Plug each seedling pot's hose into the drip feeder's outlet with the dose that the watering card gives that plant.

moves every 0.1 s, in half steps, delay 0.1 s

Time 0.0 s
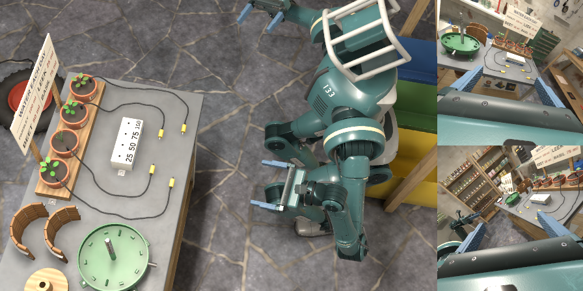C562 R542835534444518419428538558110e578895608 L542851405410530531527483595110e622903378

hold
B501501499
B502505498
B505510496
B507515494
B510519492
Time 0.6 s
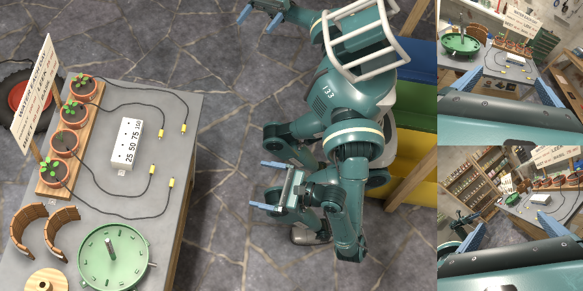C562 R541835532443518420429538559110e577895605 L540851403410530532528483595110e619903374

B512523490
B514527489
B515531487
B517534486
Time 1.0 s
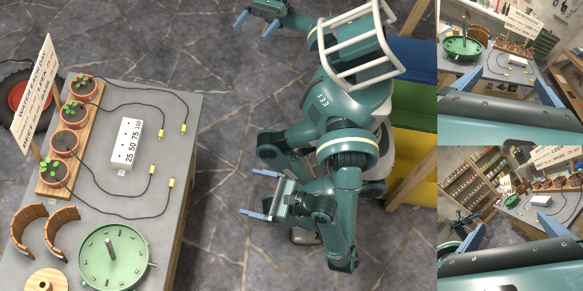C562 R537835524441518421430538561110e575895596 L532851396411530534530483594110e609902364

B518535485
B519536485
B520538484
B520539484
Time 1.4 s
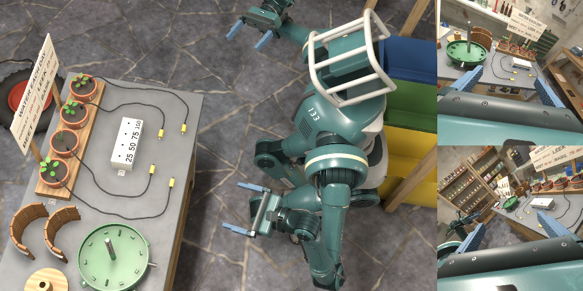C562 R531835513437518424433538564110e572895583 L520851385413530538535483592110e596902349

B519538484
B519537484
B518536485
B518534485
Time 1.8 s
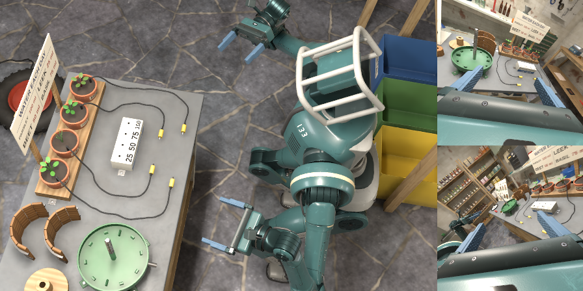C562 R524835502434518427436538567110e568895570 L507851375414530542539483590110e581902335

B516532486
B514528488
B512524490
B510520492
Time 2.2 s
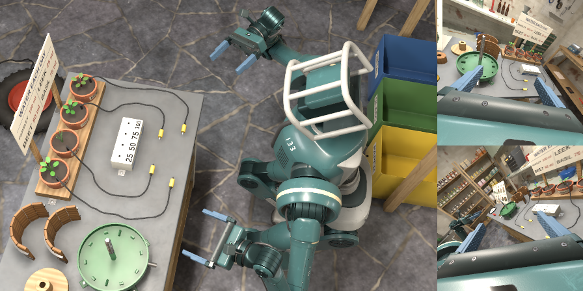C562 R518835493431518430439538569110e565895560 L496851366416530546542483589110e569902325

B508516494
B506511495
B503506497
hold
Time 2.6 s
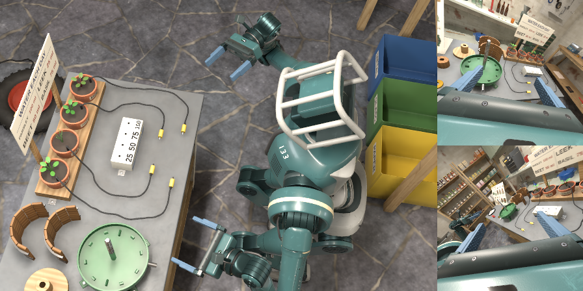C562 R514835489430518431440538570110e563895556 L491851363417530547544482588110e564903321

hold
hold
hold
hold
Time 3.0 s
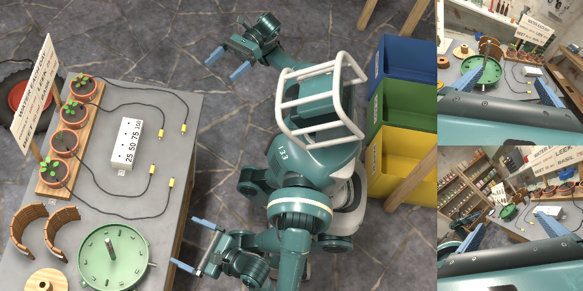C562 R515835489430518431440538570110e563895556 L491851363417530547544483588110e564903321

R484516499504492501494 L491508520498508500495
R465534496511484502484 L481516542494518499488
R448550495517478503500 L470524562490528500500
R440558494521474504488 L468526571488534500480
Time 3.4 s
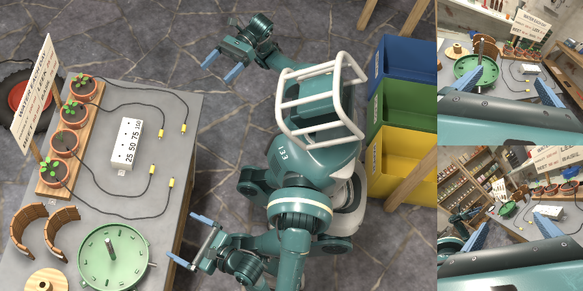C562 R508841488437522426433532567094e562898553 L487854370423532555554486583110e562900320

R434564495521470504500 L467530577490538500500
R434564495521470504489 L467532579490538500472
R436564495521470506500 L465530577488536500500
R436564495523470506489 L465530577488536500477
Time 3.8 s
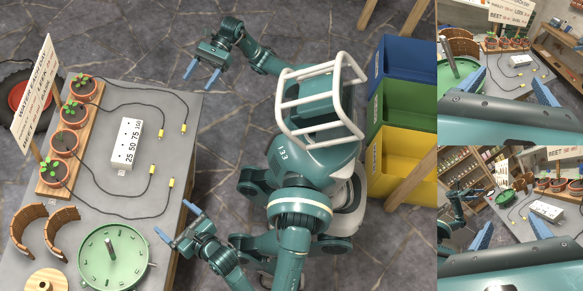C562 R494854487453532418419520555074e558900548 L480861387440538571574492567089e556892315

R438562497521472504500 L466528573490536500500
R440560496521474504489 L469528568490534500487e444446494
R442560496519474505500 L470528562490532502500e432478516
R445562498519474505500 L469528564490532502500e416512541
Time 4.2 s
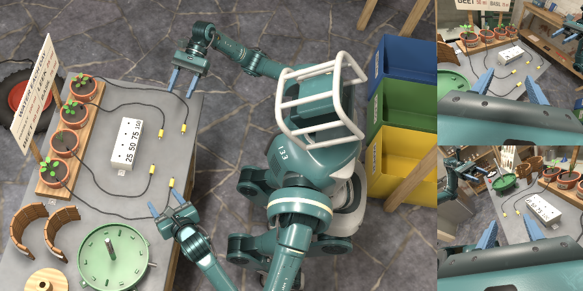C562 R480869486471545416408510537054e549898544 L472868403461544581590497544067e544881314

R444568496521474504492 L467528569490534500493
R446576493521474504500 L466528573490536500500
R456582492521474504500 L466532573488536500493
R472584489517478505500 L468536571488536500500
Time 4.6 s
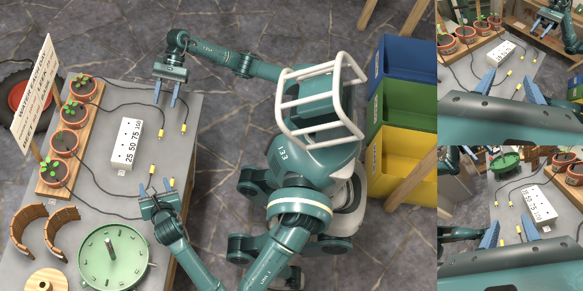C562 R470885485486557419402503519046e541895539 L465874418483551584598500520053e524886329

R485578486513484504500e492512477 L471540568488536502494
R494566487511490502500 L473546566488536502500
R498542490506494501497 L480556558488534500500
R502520498 L488570547490530500500
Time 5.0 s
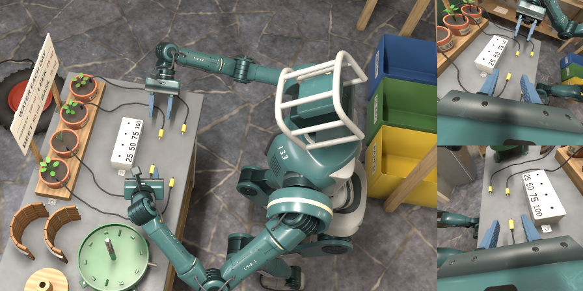C562 R469896482490561422401500512044e540897536 L461883430503558582600500497047e512887345

L497572531492524501500
R500498500 L501562516494518501500
L503540508496512501497
L503520504
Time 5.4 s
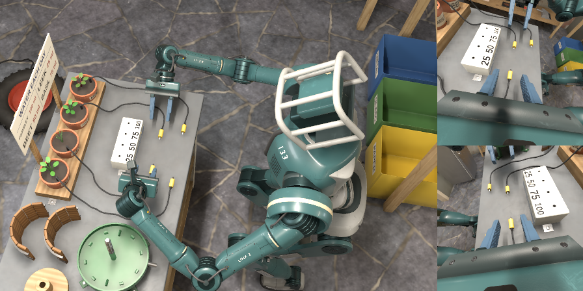C562 R469897482490562422401500513043e541897536 L461896435514561578598500482044e509890351

hold
hold
hold
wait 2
L504518510500500500497
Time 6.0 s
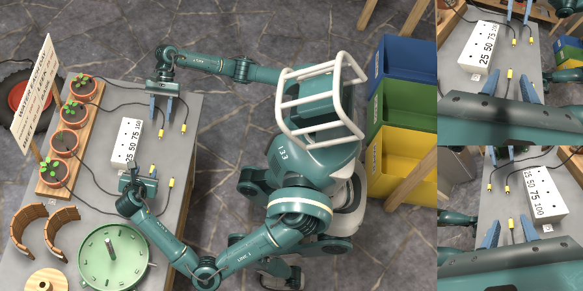C562 R469897482490561422401500513043e541897536 L461897435514561578598500482044e510890351

L508540521500498500492
L513556530
L513558530500498500500
L511550527500498500500
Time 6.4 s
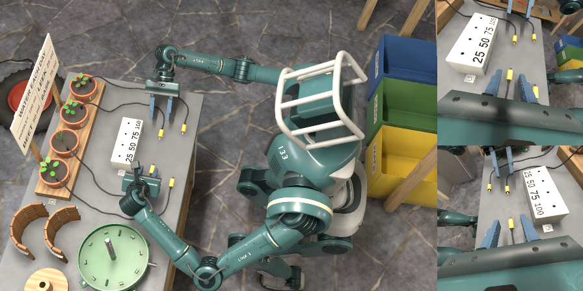C562 R469897482490561422401500513043e541897536 L464908441513561578599500483036e512895353

L508538521500498500496
L507528515
L504524510
L501518504
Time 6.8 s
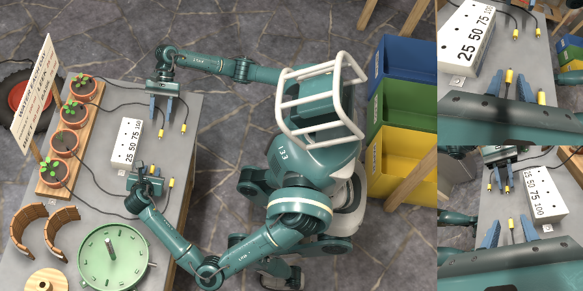C562 R469897482490561422401500513043e541897536 L465913444513561578599500483032e513898354

L501512504
L500510502
hold
L500510502498500500468
hold
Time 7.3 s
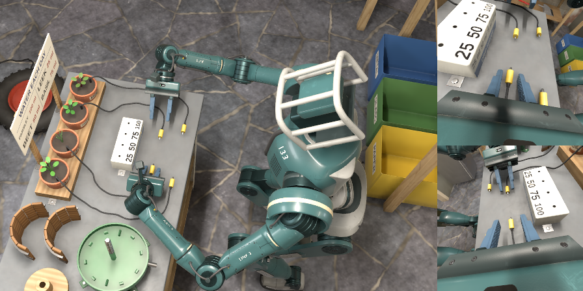C562 R469896482490561422401500513043e541897536 L465914444513561578599500483032e513898354

hold
hold
hold
hold
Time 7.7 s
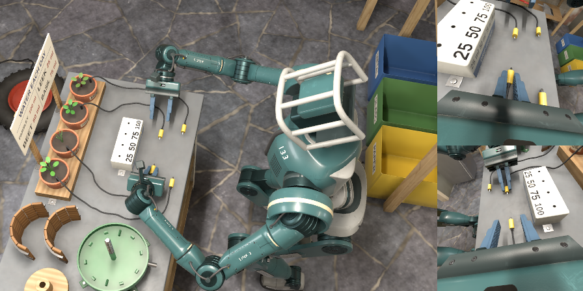C562 R469896482490561422401500513043e541897536 L465914444513561578599500483013e513898354

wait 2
L498492500495504507500
L498474500490510514500
L498458502487518520500
L498460502484522525500
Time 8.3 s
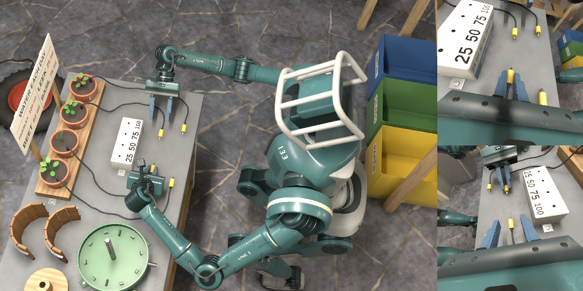C562 R469897482490561422401500513043e541897536 L465911444513565575597506478013e510894355

L496466503482524525500
L494474501482522525500
L492476501482522527500
L492478503482524527500
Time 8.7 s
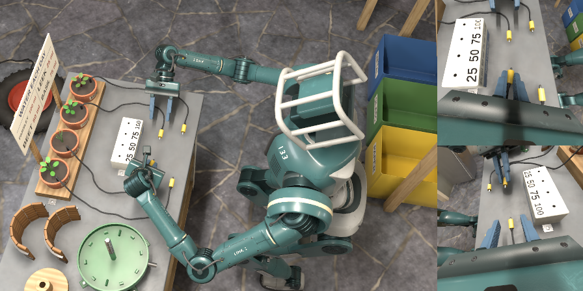C562 R469896482490561422401500513043e541897536 L464904445511576564590519461013e505887358

L492480503482524527500
L492484503482522525500
L492482501482522527500
L492482501482524527500
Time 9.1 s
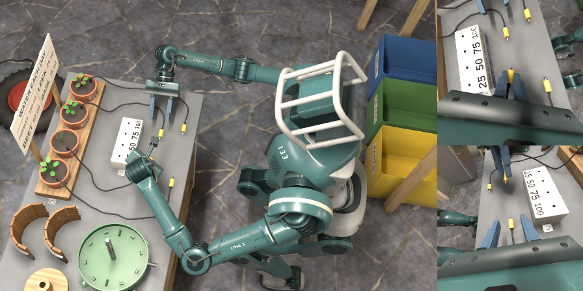C562 R469897482490562422401500513043e541897536 L462900445505585552577530443013e501881362

L492484503482524527500
L490484504482524525500
L490484504482524525500
L488486502484522527500
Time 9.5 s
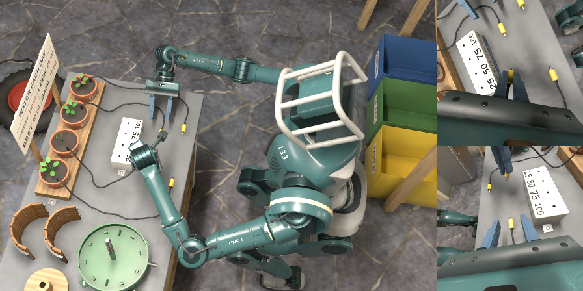C562 R469897482490561422401500513043e541897536 L460896446495592539557535425013e498875365

L487486504484522527500
L486488502482524525500
L484488503482524525500
L482490503482524527500
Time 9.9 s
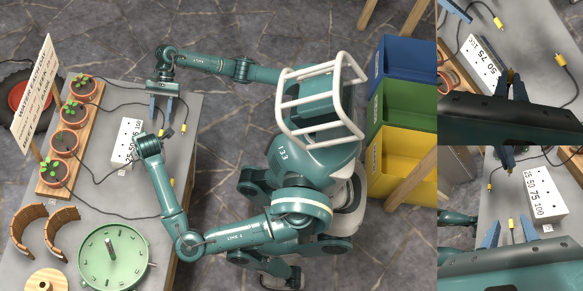C562 R469897482490561422401500513043e541897536 L457893446483594529536534413013e497870367

L480490503482522527500
L478492504482522527500
L476494504484524527500
L472496505484524527500
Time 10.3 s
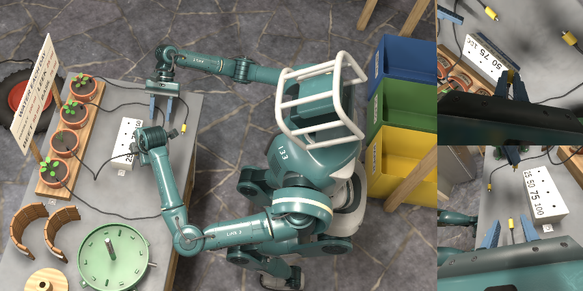C562 R469897482490561422401500513043e541897536 L453892447470593522517528406013e496866369

L470498505484522527500
L468500506482522527500
L468500506482524525500e498498511
L468500506482524525500e499500506
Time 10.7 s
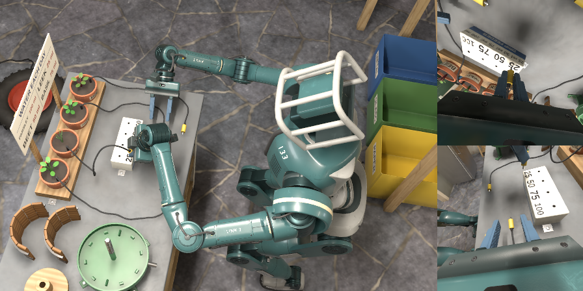C562 R469897482490561422401500513043e541897536 L447891448456588518496518402013e495864371

L468502506484522525500
L470502503486520525500
L474504503489516520500
L480504503491512516500
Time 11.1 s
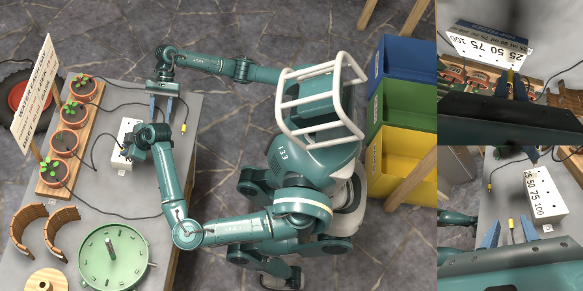C562 R469897482490561422401500513043e540897536 L441892449444581516479504402013e495864371

hold
L498500500498504502500
hold
hold
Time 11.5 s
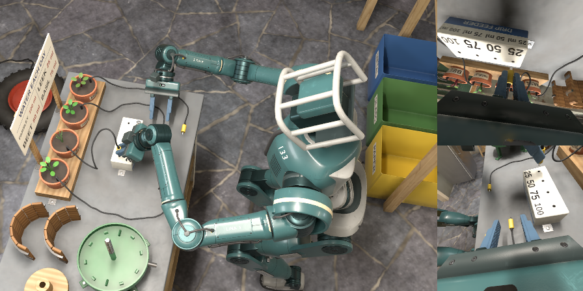C562 R469897482490561422401500513043e540897536 L439892449440579516474500403013e495864371

hold
L498504500
L496508499
L498514498
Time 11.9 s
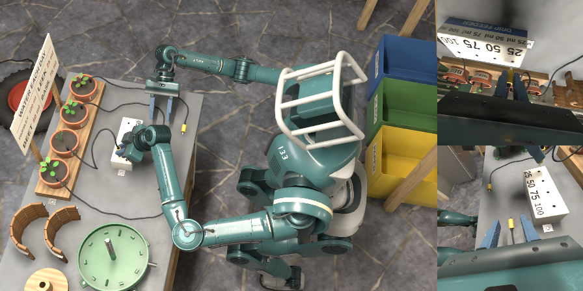C562 R469897482490561422401500513043e541897536 L438893449441579516474500403013e495864371

L500516498
L500516500
L500514500
L500514500
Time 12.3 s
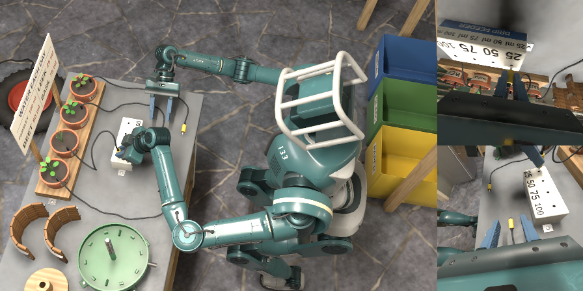C562 R469897482490561422401500513043e541897536 L438896449440579516474500403013e495865370

L500512500
L500514500
L500518500
L500522500
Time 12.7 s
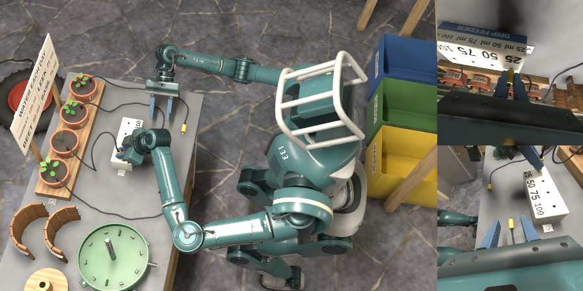C562 R469896482490561422401500513043e541897536 L438897449440578516474500403013e496866370

L500528500
L500532498
L500536498
hold
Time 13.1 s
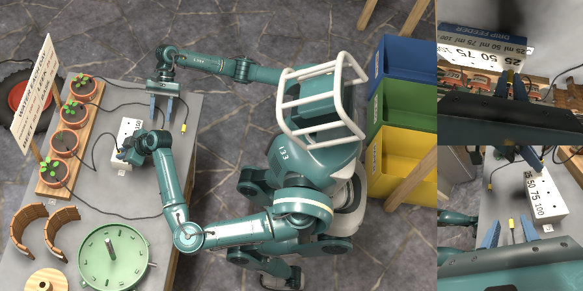C562 R469896482490561422401500513043e541897536 L438899449439577517474500403013e496867369

L500528498
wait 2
L500518498
L500508498
L500502498
L500498500
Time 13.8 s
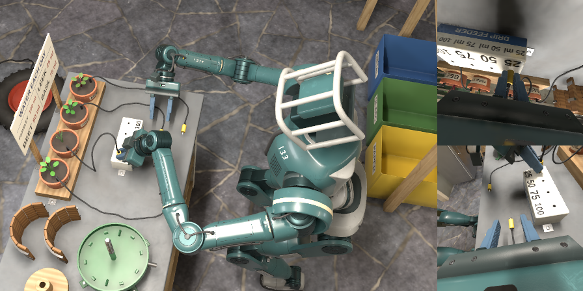C562 R469897482490561422401500513043e540898536 L438899449440578516474500403013e496867370

hold
hold
R501518494500500500497 L500498498500500500518
R504536487500502500492 L500500498
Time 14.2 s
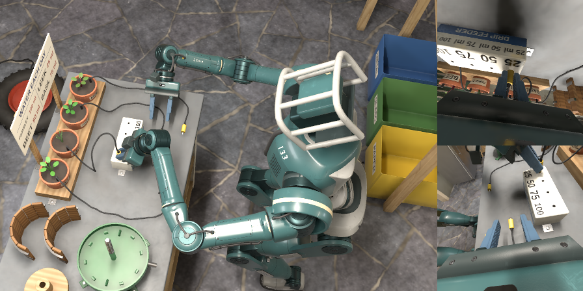C562 R469897482490561422401500513043e541898536 L438899449440579516474500403014e496867370

R505550483500504500500 L500502500
R505552483500506500500
R503546485
R502536487500502500496 L502500500
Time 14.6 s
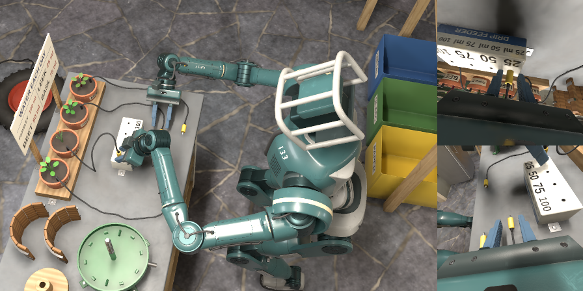C562 R470908479488561422401500516035e545903535 L438899449440579516474500403031e496867370

R501524492 L506496499
R501520494 L513490496
R499514496 L525482492
R500510498500502500469 L533478490
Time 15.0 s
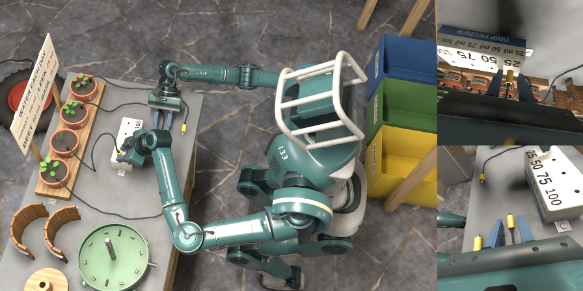C562 R470912477488561422401500516031e546905534 L441897448440579516474500403031e496866368

R500508498 L539474489
L541474489
R504508497502498498500 L527482493
hold
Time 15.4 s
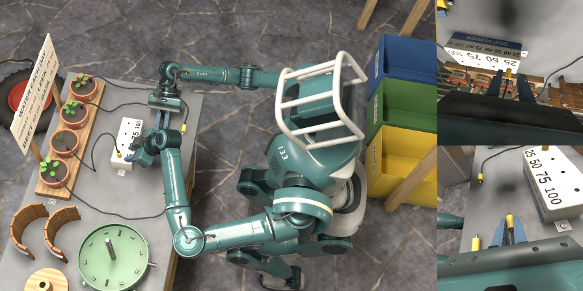C562 R469912477486561422401499517014e546905534 L448892446440578516474500403031e496864365

hold
hold
R504490497507494503500 L511498492503494493500
R504474497514488508500 L522496486508488486500
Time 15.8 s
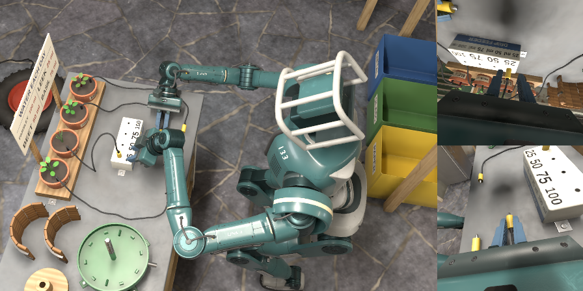C562 R470911477488563423401498514014e546904534 L450892445442580516477502403031e496864365

R500458498521482515500 L533494478513482480500
R496458501524478518500 L540494473516478475500
R494466501524476520500 L544492472518478473500e508514476
R494474499524476518500 L542494472518478473500
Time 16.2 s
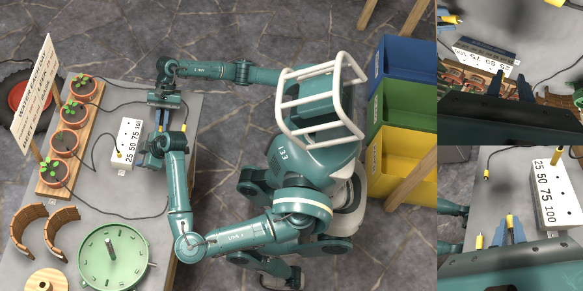C562 R469903477490572432401485499014e539897535 L457890441453586517491515401031e497865361

R493478497526476520500 L540496475516476473500
R492478499526476520500 L534498476516476475500
R492480499524476520500e476474490 L531498480516478475500
R492480499524478518500 L527500483518478473500
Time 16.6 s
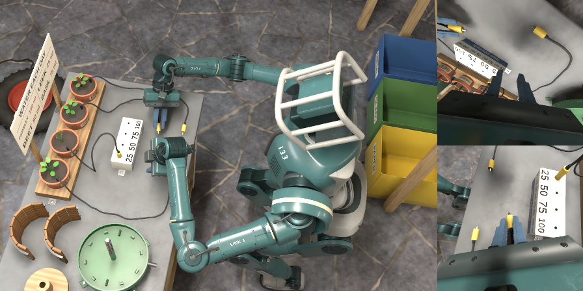C562 R467899477490582444406474479014e534891534 L465890436466592521511526404031e499868356

R492482499526478520500 L526504485518476473500
R492482499526476520500 L522504486516476473503
R492484499524476520500 L520506486516478473500
R490484500524476520500 L518506489518478473500
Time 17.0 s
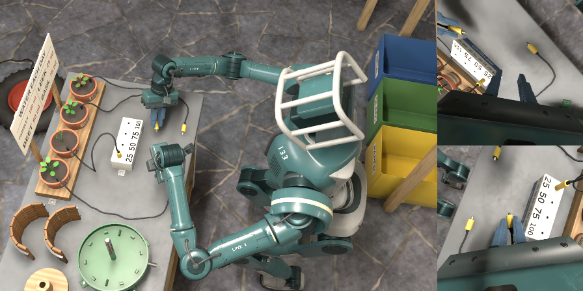C562 R466895477485590458416467458014e530885532 L469890433481594528533533412034e501870353

R490484500524478520500 L516508489518478475500
R488484500526476520500 L515508491518476475500
R486488500525476518500 L513508492516476475500
R484488501524476518500 L511510492516478473503
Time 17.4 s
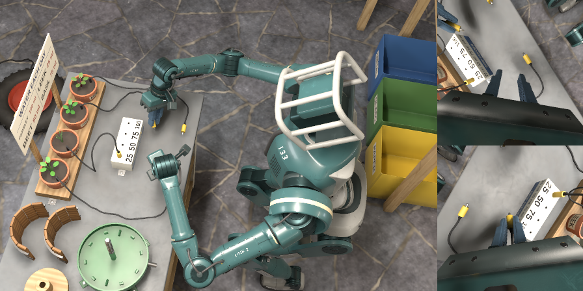C562 R463892477478594474431466436014e527879531 L473892430494592539556535425034e504874348

R484488503524478520500 L511510494518478473500
R484488503524478520500 L509510494518478475500
R480490503524476520500 L509510494518476475500
R478492502524476520500 L509512494518476473500
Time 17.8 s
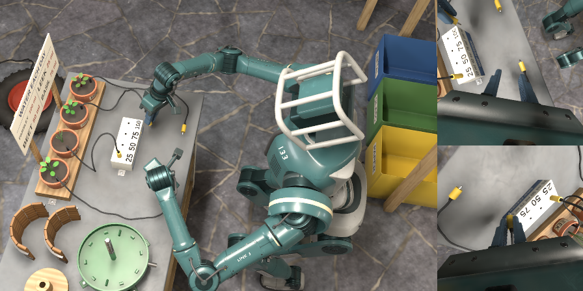C562 R459889477468593485448470420014e525875531 L475894429503586550574531441037e508879344

R476496504524478520500 L509512494516478473500
R472496505526478520500 L509510492516478475504
R468498506526476520500 L509510494518478475500
R468500506524476520500 L509510494518478473505
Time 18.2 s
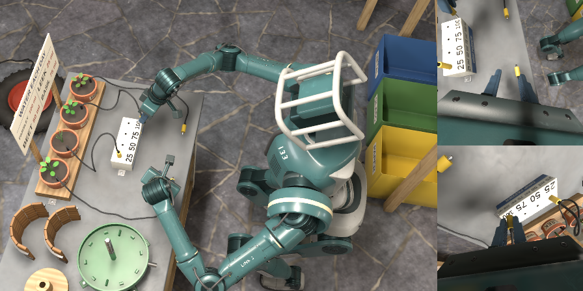C562 R453889478456590496466480408014e524871530 L477897428510578562588522457042e512883340

R469500508524476520500 L509512494518476473500
R469502508524478520500 L509510494518476475500
R468502506524478518500 L511512492518478475500
R470504505521480517500e500502498 L509510492516478475500
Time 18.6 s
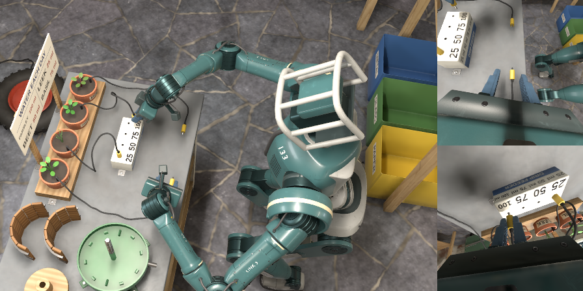C562 R447889480444583503484493402014e524870531 L479899426513568573596509475042e519887335

R475504506519482515500 L507510495512482478500
R482504503514486512500 L506506497509486484503
R488502502 L502504498506492491500
hold
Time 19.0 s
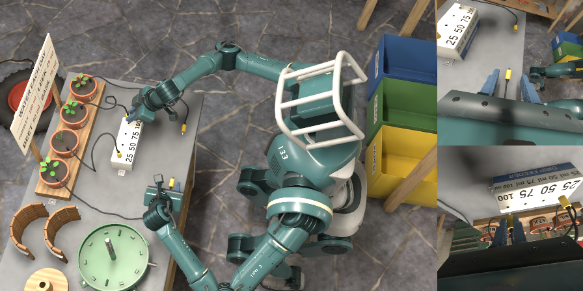C562 R443890480439579505492500400014e524870531 L480900426513562578599500484045e523889332

hold
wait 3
R500504502
R500508502
R500512502
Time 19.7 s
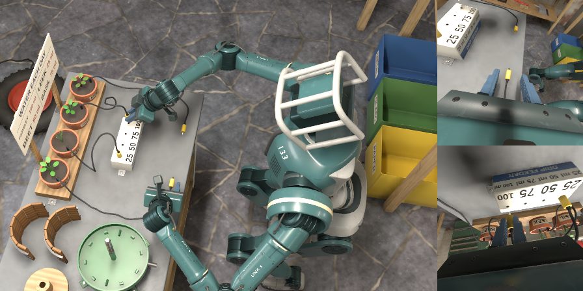C562 R443890480439579505492500400014e524871531 L480900426513562578599500484045e523889332

R500516500
R500516500
R500514500
R500512500
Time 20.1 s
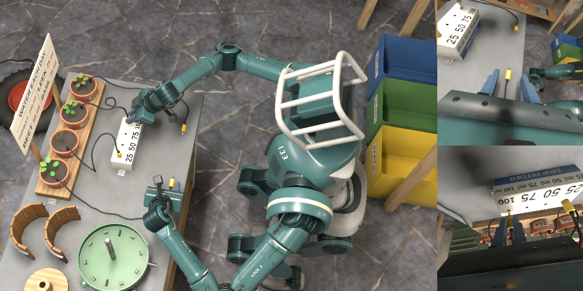C562 R443893480439579505492500400014e525872531 L480900426513562578599500484045e523889332

R500512500
R500514500
R500518500
R500522500
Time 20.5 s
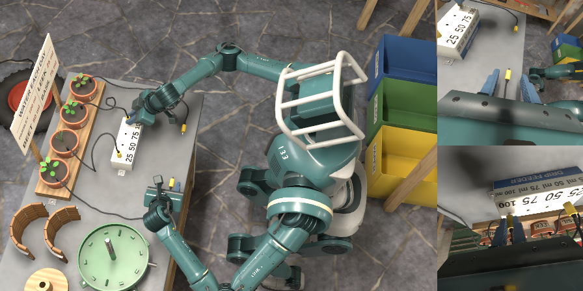C562 R443895480438578505492500400014e525873532 L480900426513562578599500484045e523889332

R500528500
R500532500
R500536500
R500536500 L498502500
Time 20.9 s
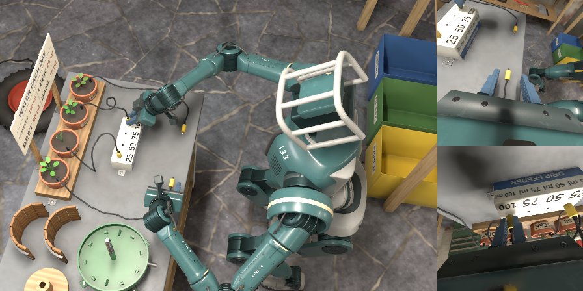C562 R443896480437577505492500400014e526874532 L480900426513562578599500484045e523889332

hold
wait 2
R500518500
R500508500
R500502500
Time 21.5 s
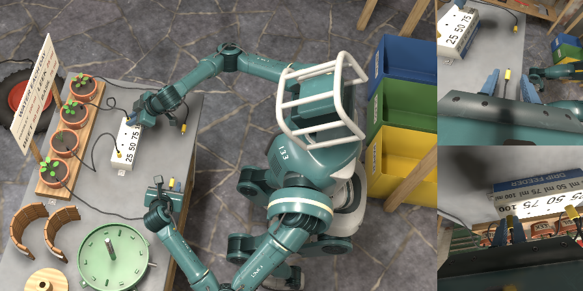C562 R443897480437578505492500400014e525874532 L480900426513562578599500484045e523889332

R500498500
R500496500
hold
hold
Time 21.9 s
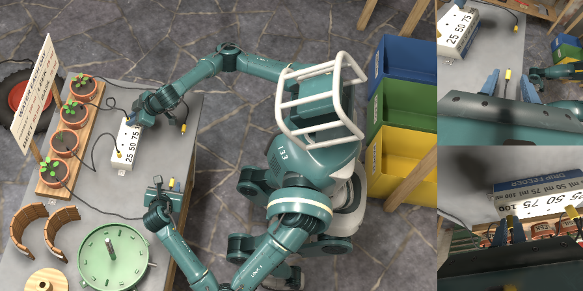C562 R443897480439579505492500400014e525873532 L480900426513562578599500484045e523889332

R500498500500500500517
R500500500 L500504502500500500493
L504524511
L506544523500500500491
